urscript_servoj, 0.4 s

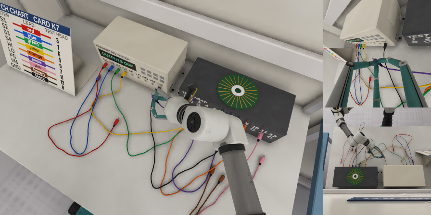R joints 105 59 -98 92 -57 49 -43, 668 -112 133, 34 66 -67, -28 -61 -74, 4, tips 0 -4 197, 11 3 199, -10 3 199. Torso joints 254. Base. Camera 386 -288 724, 40 21 -89, 47 -88 0
servoj([1.8315, 1.0275, -1.7088, 1.6133, -0.9975, 0.8489, -0.7434])
rq_move(249)
set_thumb([0.000, -0.004, 0.197])
set_index([0.011, 0.003, 0.199])
set_middle([-0.010, 0.003, 0.199])
set_torso([0.254])
set_base([0.000, 0.000, 0.0000])

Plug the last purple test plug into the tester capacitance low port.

servoj([2.0493, 0.9503, -1.8816, 1.8576, -1.5520, 0.6450, 0.1926])
rq_move(255)
set_thumb([0.000, -0.003, 0.197])
set_index([-0.002, 0.001, 0.195])
set_middle([0.002, -0.001, 0.195])
set_base([0.000, 0.000, -0.0001])
